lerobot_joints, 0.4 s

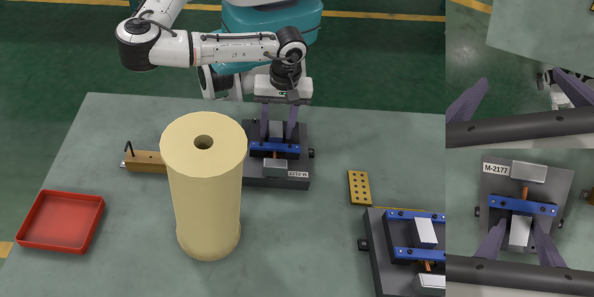R joints 87 39 -93 117 86 -87 104, 381 -131 83, 0 0 -100, -42 -91 0, 52. L joints -20 124 33 104 122 -91 29, 398 362 293, 0 0 -100, 0 -100 0, 128. Torso joints 291. Base. Camera 952 -484 790, -61 22 -76, 34 94 0
{"right_j1.pos": 87.4, "right_j2.pos": 38.9, "right_j3.pos": -93.4, "right_j4.pos": 117.5, "right_j5.pos": 85.8, "right_j6.pos": -86.5, "right_j7.pos": 103.8, "right_grip.pos": 41, "left_j1.pos": -20.0, "left_j2.pos": 123.5, "left_j3.pos": 32.8, "left_j4.pos": 103.6, "left_j5.pos": 122.4, "left_j6.pos": -90.6, "left_j7.pos": 29.2, "left_grip.pos": 100, "t1.pos": 290.9, "forward.pos": 0.0, "left.pos": 0.0, "turn_left.pos": 0.0}

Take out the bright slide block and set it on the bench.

{"right_j1.pos": 87.3, "right_j2.pos": 38.8, "right_j3.pos": -93.3, "right_j4.pos": 117.4, "right_j5.pos": 85.8, "right_j6.pos": -86.6, "right_j7.pos": 103.8, "right_grip.pos": 3, "left_j1.pos": -20.0, "left_j2.pos": 123.5, "left_j3.pos": 32.8, "left_j4.pos": 103.6, "left_j5.pos": 122.5, "left_j6.pos": -90.6, "left_j7.pos": 29.2, "left_grip.pos": 100, "t1.pos": 290.8, "forward.pos": 0.2, "left.pos": -0.1, "turn_left.pos": 0.0}
